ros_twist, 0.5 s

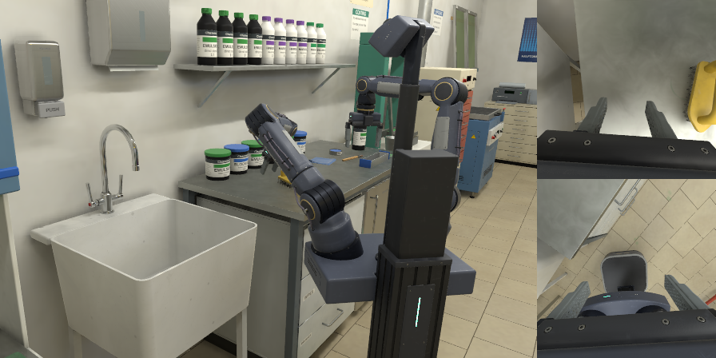R 399 -52 1155, 0 0 -100, 0 -100 0, 110. L 619 273 998, 39 23 -89, 53 -85 2, 56. Camera -1195 602 1490, 95 -17 -28, -17 -98 3

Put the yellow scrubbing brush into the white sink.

right_twist: {linear: {x: 0.000, y: -0.001, z: 0.000}, angular: {x: 0.00, y: 0.00, z: 0.00}}
right_gripper: {position: 0.110}
left_twist: {linear: {x: 0.134, y: -0.189, z: 0.024}, angular: {x: 0.05, y: -0.04, z: -0.19}}
left_gripper: {position: 0.056}
